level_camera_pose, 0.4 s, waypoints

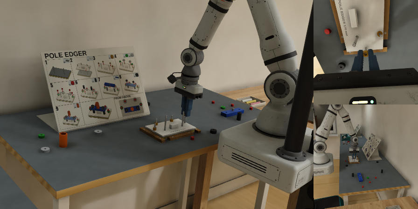R 161 548 1525, 0 100 0, -63 0 78, 12. Base. Camera 614, 3 33 95, 100 -8 0
R540637631500600500437500578012 B500500500

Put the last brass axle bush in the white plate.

R540639631500600500437500578000
